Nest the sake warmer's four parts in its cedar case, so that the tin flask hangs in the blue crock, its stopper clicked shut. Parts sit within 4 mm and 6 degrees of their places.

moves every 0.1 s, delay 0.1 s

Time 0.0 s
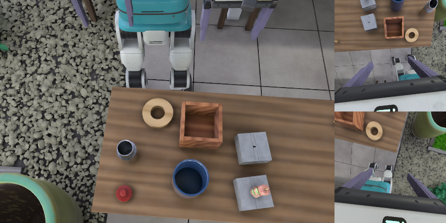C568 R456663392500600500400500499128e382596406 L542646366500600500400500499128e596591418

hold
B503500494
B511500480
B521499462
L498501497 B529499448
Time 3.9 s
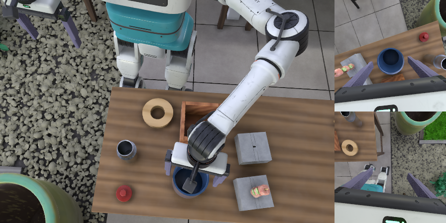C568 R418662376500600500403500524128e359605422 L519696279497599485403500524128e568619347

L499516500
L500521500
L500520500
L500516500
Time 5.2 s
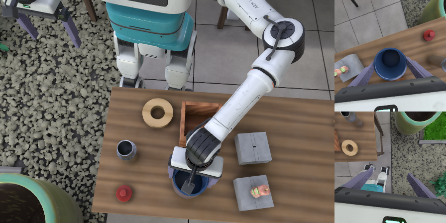C568 R418662376500600500403500524128e359605422 L519707279497599485403500523109e568624345

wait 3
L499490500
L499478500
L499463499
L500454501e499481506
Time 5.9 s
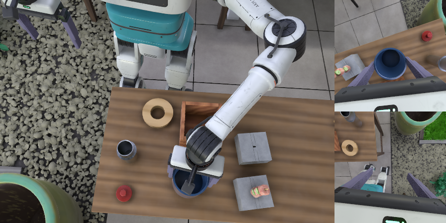C568 R418662375500600500403500524128e359605422 L519698279497599485403500524112e568621346

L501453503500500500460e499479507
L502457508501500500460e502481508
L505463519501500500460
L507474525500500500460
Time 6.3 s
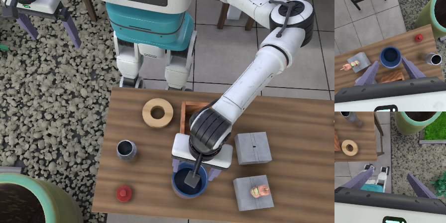C568 R418662376500600500403500524128e359604422 L520677285496599485403500524056e571612351

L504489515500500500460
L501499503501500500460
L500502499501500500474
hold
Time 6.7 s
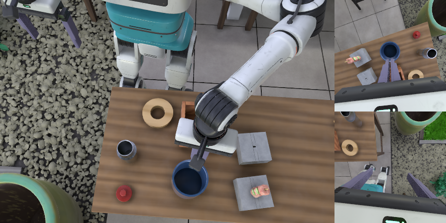C568 R418662375500600500403500524128e359605422 L521676287496599486403500524000e574611353

hold
L499510495500500500540
L496522488500500500540
L495532483500500500540
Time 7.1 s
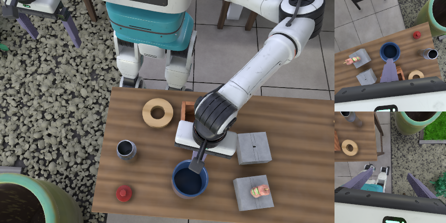C568 R418662376500600500403500524128e359605422 L520681285496599486403499524000e572613351

L495537481500500500540
L497533487500500499540
L498524494499500500540
L499512498499500500540
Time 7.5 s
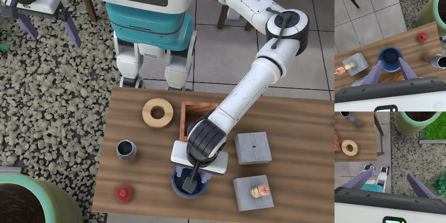C568 R418662376500600500403500524128e359605422 L519695279496599486403500524090e568619346

L500504500499500500540
L500500500499500500528
hold
hold
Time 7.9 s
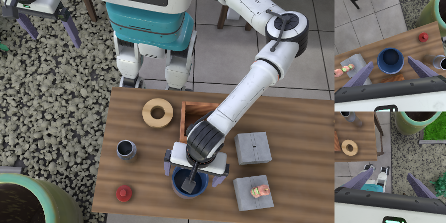C568 R418662376500600500403500524128e359605422 L519696279497599485403500524128e568620346

hold
L499508499
L499516499
L500521499
L500522500e498506497
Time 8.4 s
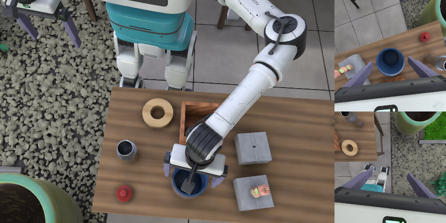C568 R418662376500600500403500524128e359605422 L518703278497599485403500524128e568622346

L500517500
L500511500
hold
L500501500
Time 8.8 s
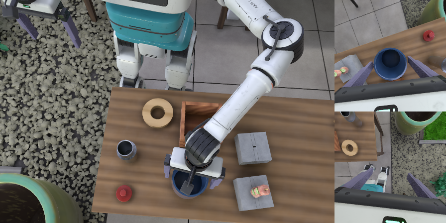C568 R418662376500600500403500524128e359604422 L518707278497599485403500524128e567624345

L500500500500500500466
hold
hold
hold
hold
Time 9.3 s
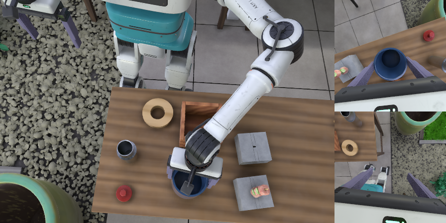C568 R418662376500600500403500524128e359604422 L518707278497599485403500524109e567624345

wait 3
L500490500
L500478500
L498462499
L499452501
